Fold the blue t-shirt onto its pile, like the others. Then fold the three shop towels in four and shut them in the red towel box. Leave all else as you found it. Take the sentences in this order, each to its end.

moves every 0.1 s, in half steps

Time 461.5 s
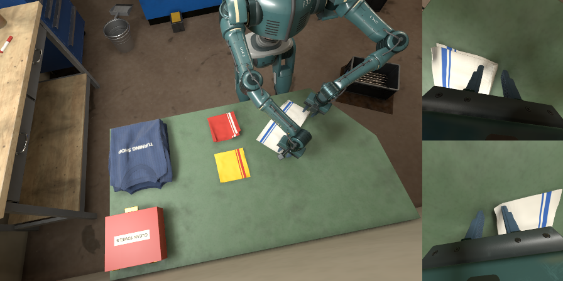C568 R569761334491599507419489558037e526688385 L607762388491599506581511442038e672686423

R520500486494500492500 L522498486494500490500
R524498485492500490500 L522498484492500488500
R522494486492500488500 L520494486492500490500
R514474490494500490500 L514474490494500492500
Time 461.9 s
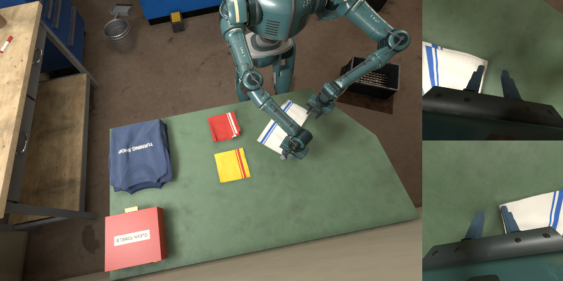C568 R574760331500600501419499558037e526688385 L612761384499600501581501442038e673684423

R508454494494500492500 L506454494494500492500
R502448500e464470485 L500448498
R496454506 L494454504
R486462512 L482464510
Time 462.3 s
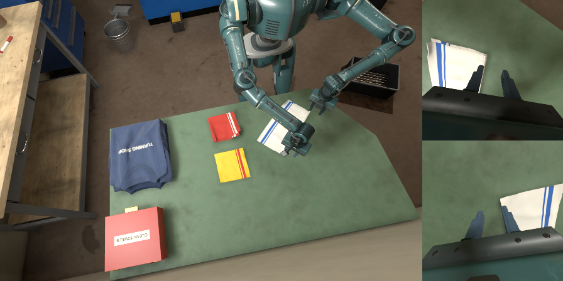C568 R574750332502600498418502558037e519682382 L612751384502600498581498442038e674679422

R474470523500500500496 L468470517500500500496
R459476533 L455476527502500500500e480490478
R451478541502500502500 L443480533502500502497e475490475
R441482551 L431484540e467500471
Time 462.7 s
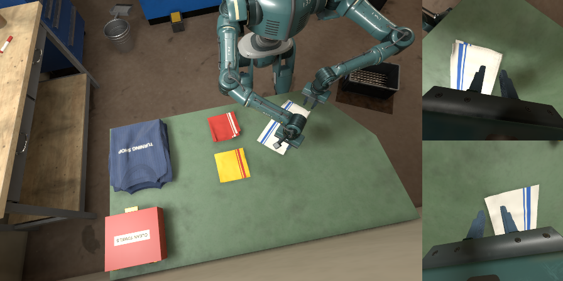C568 R566745338501600498419502558033e504679381 L603746389501600499581498442031e670677418

R435488555502500502497 L427490544
R443494549 L437494537502500502500
R459498537 L453498527
R478500518 L476500517
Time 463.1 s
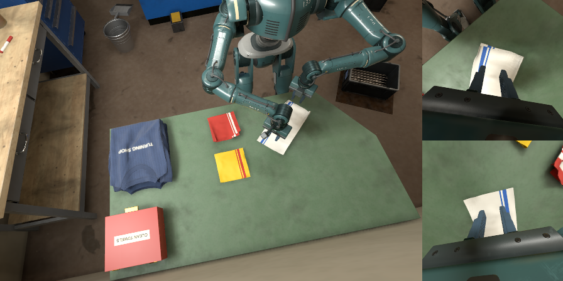C568 R553743349500600499419501558030e487678383 L588744398500600500581500442031e662679412

hold
hold
hold
R500502502502500500500
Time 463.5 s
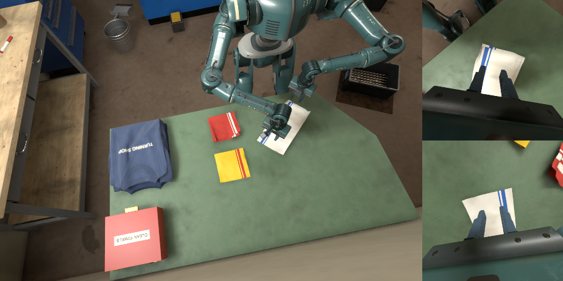C568 R553743349500600499419500558030e486678383 L588744398500600500581500442031e661680412

R500500502502502500500 L500500498
R500500506500508500500 L506500490500508500500
R498500514500514500503e490494502 L512500482498516502503
R495500524502524498500e482496504 L517500470498526502500
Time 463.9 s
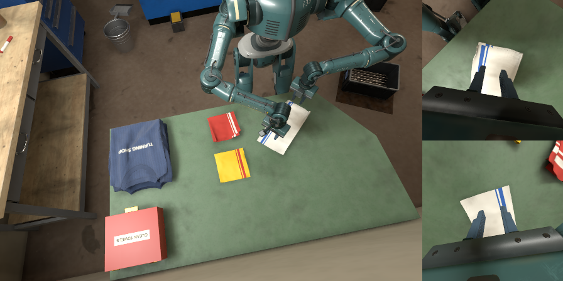C568 R553743352500600500424500564033e486678384 L590744395499600499576500435034e662679413

R495498530502534496500e478500506 L521500462498534502500
R495500532504538496500 L521500458498536504500
R495500532504538496503 L519500460498536504500
R495500530502538496500 L515500460498538504500
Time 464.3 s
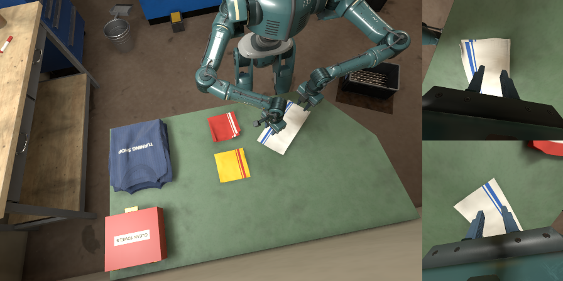C568 R551743359504600502445501583036e481679385 L594744386496600498555501417034e665677414

R495500530502538496500 L513500462498538502504
R495502528502536496500 L511500464498538504500
R497502528504536496504 L507498466498538504500
R497500526504538496500 L505500470498538504500
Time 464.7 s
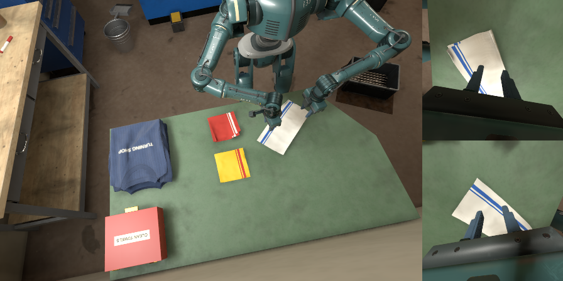C568 R550743365507600502467501594040e476680388 L596744379493600499532501405038e665677414

R497498526502538496500 L503500472496538504500
R501500524502538496500 L501500472498536504500e494494494
R504500522500538496500e488500506 L499500474500536504503e490494490
R506502522500536494500e492498504 L495500476500538504500
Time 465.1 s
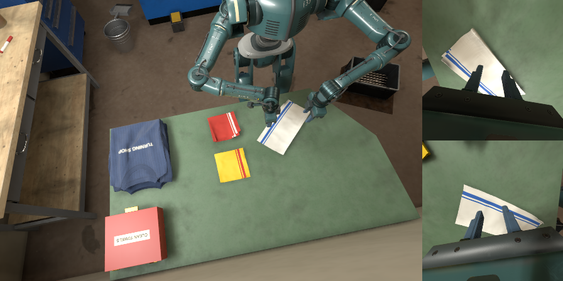C568 R551743371511599499500501600040e473681389 L597744372489599500501501400041e664676413

R510500522500536494503e494504504 L489502476502538506500
R515502524500538494500 L485502476502538506500
R518502522498538494500 L483502476500538504500
R522502522498536496500 L480502478500538504500
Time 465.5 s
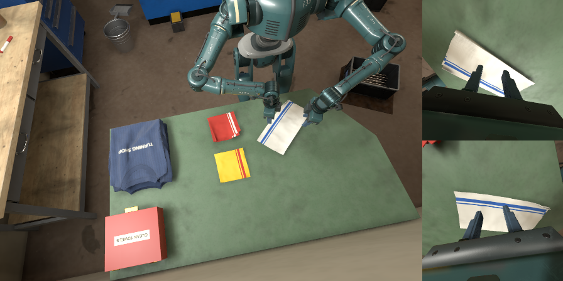C568 R554744376514599495528501596043e472683390 L593745367486599505472501404041e659677411

R524502521500536496500 L476502481500538506503
R526504521500538494500 L474502481500538506500
R524504519500536494500 L474502483502536504500
R520502516500528496500 L476502489502528504500
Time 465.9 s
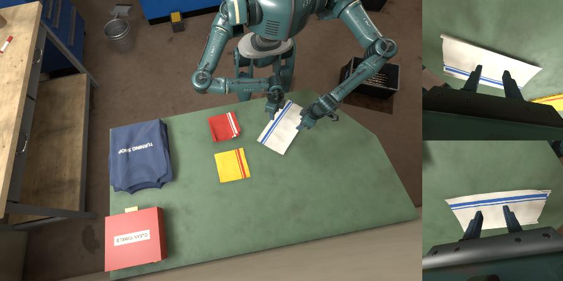C568 R559744380515598490552500585043e476687389 L588745363484598510447501415044e652679407

R514502510500520498500 L484502492500518502500
R508500504500510498500 L492502496500510502500
hold
R500500500
R500500500500500500500
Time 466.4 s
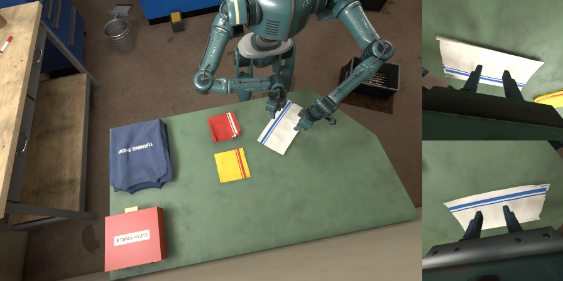C568 R561744381516598489558500581043e477688389 L586746362484598512441500419044e649679406

R500502500
R502510500 L502510500
R506522502 L502522500
R510536504 L504536498
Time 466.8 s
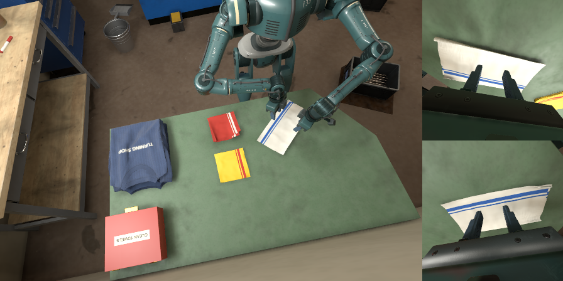C568 R562747381516598489558500581043e478689389 L586748362484598512442500419044e649681406

R512544504 L504544498e496512502
R508542504 L504544500e496512502
R504536502 L504536500
R502530502 L502532500
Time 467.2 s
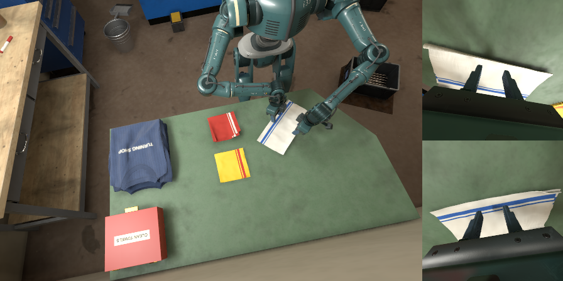C568 R563757381516598489558500581043e480694390 L587758362484598512441500419044e648684406

R502528500 L500528500
R500524500e504504500 L500524500
R500522500 L500522500
R500518500 L500518500
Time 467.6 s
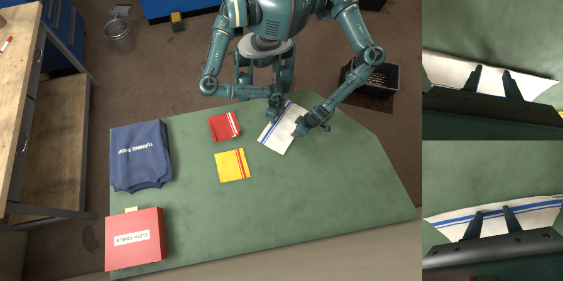C568 R564762381516598489558500581043e481696390 L587763362484598512441500419044e647687407

R500514500 L500514500
R500508500 L498508500
L498504498
hold
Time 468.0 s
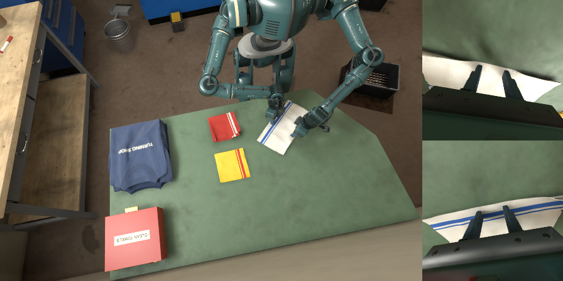C568 R564763381516598489558500581043e481696391 L587764362484598511441500419044e646688407

L500504500
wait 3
L500506500
hold
hold
R498506500500500500492 L500506500500500500491
hold
hold
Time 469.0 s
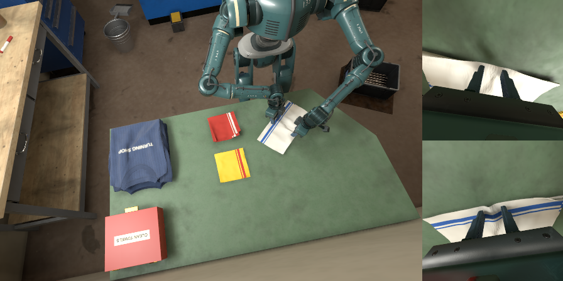C568 R564763381516598489558500581035e481696391 L587764362484598511441500419035e646688407

L502506500500500500503
R500506500502500502495 L502506500500500500495
hold
R498506500500500500500
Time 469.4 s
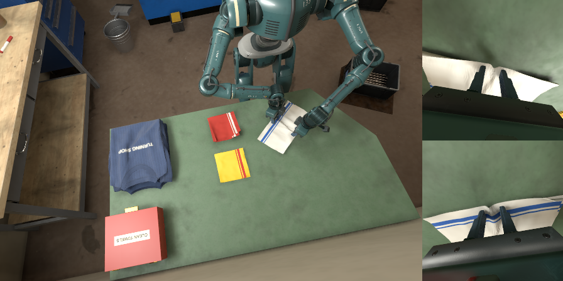C568 R564763381515598489558500581030e481696391 L587764362484598511441500419030e646688407

R498506500
R498506500500500500493 L500506502500500500493
hold
L502506500
hold
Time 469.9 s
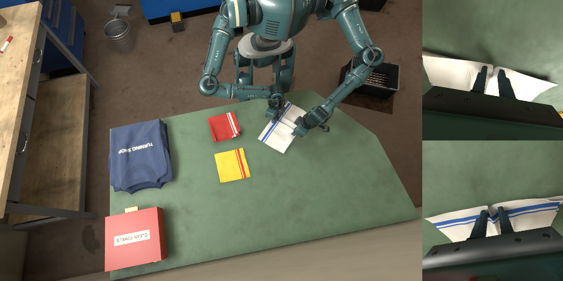C568 R564763381516598489558500581024e481696391 L587764362484598511441499419023e646688407

R498506500502500500494 L500506500502500500494
hold
L500506500500500500500
hold
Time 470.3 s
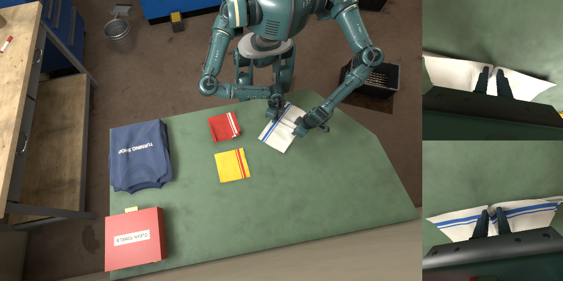C568 R564763381516598489558500582018e481696391 L587764362484598511441500419018e646688407

R500506500500500502494 L502506502500500500494
hold
R498506500
hold
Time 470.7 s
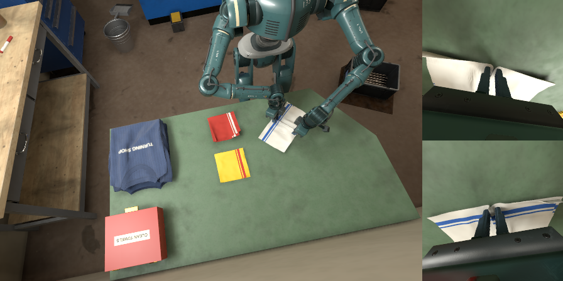C568 R564763381515598489558500582012e481696391 L587764362484598511441500419012e646688407

R498506500500500500494 L500506500500500500494
R498506500500500500494 L500506500500500500494
hold
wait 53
R498498500 L502496502
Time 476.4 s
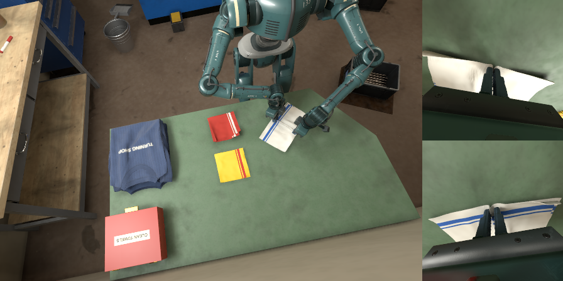C568 R564763381516598489558500582009e481696391 L587764362484598511441499419004e646688407

R498486500502502500500 L502484502
R498468498 L502466502
R498456498500502500500 L502452502500502500495
R500450498 L502448502
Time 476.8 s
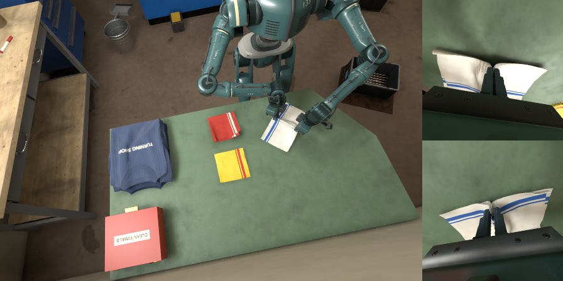C568 R563755381516598489559500581009e480694390 L587756363484598511441499419002e648685407

R500450500500502500500 L502450502
R500450498 L500448500e508468496
R498450498 L500448502
R498450498500498500500 L500450502500498500500
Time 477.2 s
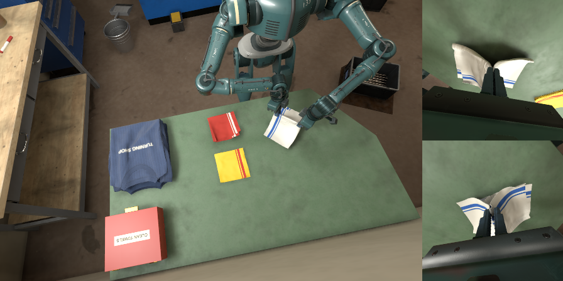C568 R563744381516598489559500581009e479689388 L587745363484598511441499419002e651679406

R498450498 L500450502
R500448498500498500500 L500448500502498498500
R498448500e500468492 L500448500
R498448500500498500500 L498450500500498500500
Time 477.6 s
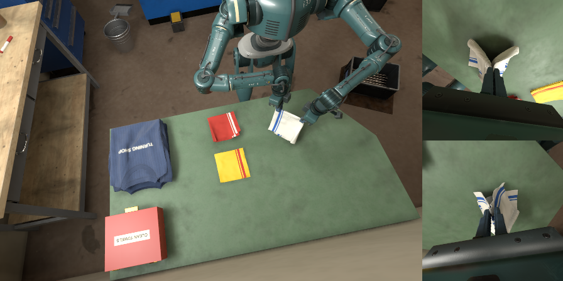C568 R563732381516598489558500581009e479683387 L587733363485598511442500418002e652673406

R498450498 L498452502
R500460498502498500500 L500460502
R498472500 L500474500500498500500
R500486500 L500488498
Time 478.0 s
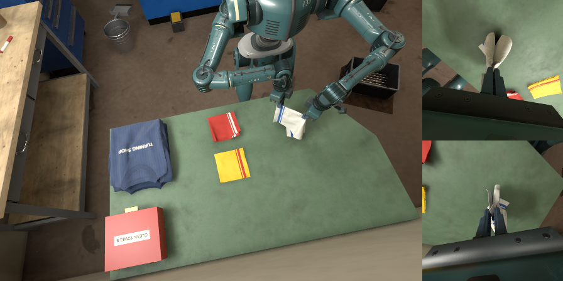C568 R562724381516598489557500582009e479679386 L587726363484598511443500418002e652670406

hold
hold
hold
hold
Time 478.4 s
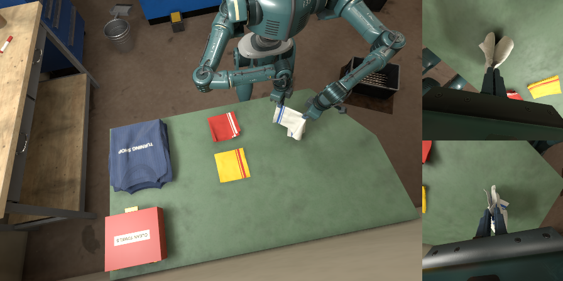C568 R562724381516598490557500582009e479678386 L587725363484598511443500418002e652669406

hold
R500500500
hold
hold
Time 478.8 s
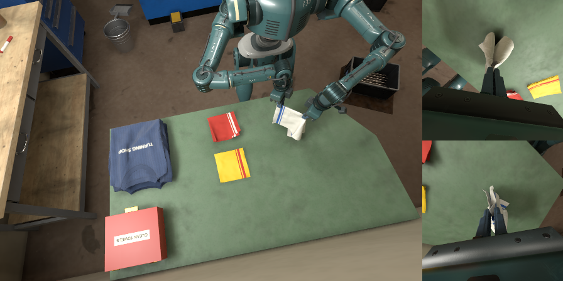C568 R562724381516598490557500582009e479678386 L587726363484598511443500418002e652669406

hold
hold
hold
hold
